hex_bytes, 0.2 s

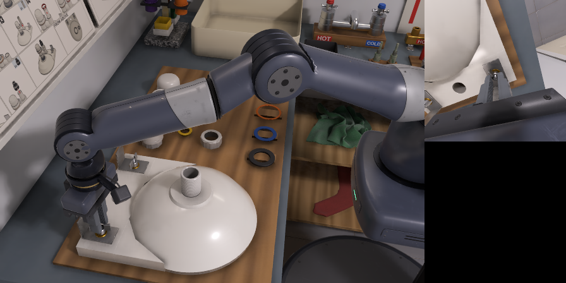R -211 660 522, 0 100 0, -32 0 -95, 13. Base. Camera 1494, 1 65 76, 100 -2 0

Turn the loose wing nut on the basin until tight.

7FD7FC800808801D4DE25800800800
